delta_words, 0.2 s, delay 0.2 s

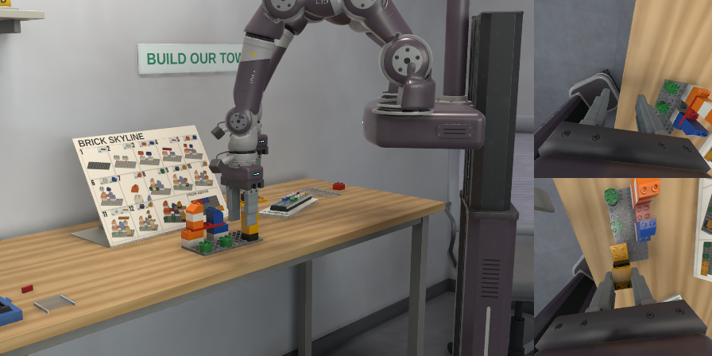R -48 321 1606, 0 100 0, -68 0 73, 31. L -58 368 1419, -1 100 -1, -68 0 73, 47. Base. Camera 1261, 0 19 98, 100 1 0

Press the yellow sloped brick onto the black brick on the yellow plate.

R down 4 tipaway 0 close 30 L right 0 B500500500
